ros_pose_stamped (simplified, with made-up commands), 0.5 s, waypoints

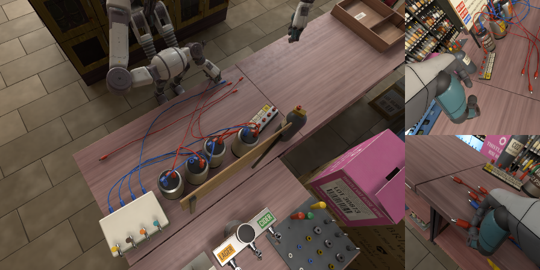R 542 61 0, -4 14 -99, 95 31 1, 0, tips 25 45 134, 28 67 136, 9 54 92. L 738 385 323, 0 0 -100, -75 66 0, 11, tips 24 -36 133, 26 -80 135, 9 -55 93. Base. Camera 1218 -566 1184, -31 27 -91, 58 81 4
right_pose: {position: {x: 0.5417, y: 0.0607, z: -0.0001}, orientation: {x: -0.585, y: -0.808, z: -0.046, w: 0.057}}
right_gripper: {position: 0.0000}
right_thumb: {thumb_x: 0.0247, thumb_y: 0.0450, thumb_z: 0.1340}
right_index: {index_x: 0.0276, index_y: 0.0674, index_z: 0.1363}
right_middle: {middle_x: 0.0086, middle_y: 0.0542, middle_z: 0.0924}
left_pose: {position: {x: 0.7379, y: 0.3848, z: 0.3226}, orientation: {x: -0.410, y: 0.912, z: 0.000, w: 0.001}}
left_gripper: {position: 0.0106}
left_thumb: {thumb_x: 0.0242, thumb_y: -0.0362, thumb_z: 0.1334}
left_index: {index_x: 0.0260, index_y: -0.0798, index_z: 0.1350}
left_middle: {middle_x: 0.0087, middle_y: -0.0546, middle_z: 0.0929}
base: {forward: 0.0000, left: 0.0000, turn_left: 0.000}

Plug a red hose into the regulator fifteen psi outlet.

right_pose: {position: {x: 0.5418, y: 0.0607, z: 0.0026}, orientation: {x: -0.585, y: -0.808, z: -0.045, w: 0.057}}
right_thumb: {thumb_x: 0.0257, thumb_y: 0.0540, thumb_z: 0.1290}
right_index: {index_x: 0.0296, index_y: 0.0564, index_z: 0.1303}
right_middle: {middle_x: 0.0086, middle_y: 0.0535, middle_z: 0.0852}
left_gripper: {position: 0.0105}
left_thumb: {thumb_x: 0.0244, thumb_y: -0.0360, thumb_z: 0.1329}
left_index: {index_x: 0.0259, index_y: -0.0797, index_z: 0.1350}
left_middle: {middle_x: 0.0080, middle_y: -0.0546, middle_z: 0.0924}
